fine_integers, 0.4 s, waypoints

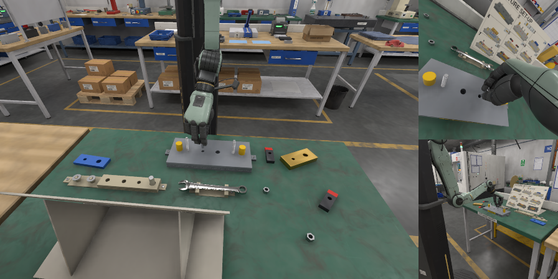R 552 -249 928, 0 0 -100, 71 -70 0, 0, tips 19 49 149, 31 67 150, 8 62 149, -13 50 71. Base. Camera 1065 -453 1367, -71 32 -62, 41 91 0
55227,-24930,92846,-28972,-12142,-10,0,1909,4853,14878,3086,6719,15004,780,6219,14914,-1340,5031,7113,0,0,0

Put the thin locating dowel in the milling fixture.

55177,-24936,92186,-29225,-12399,-750,0,1946,5296,14756,2972,6265,14830,769,6115,14921,-1338,5033,7151,1,0,1
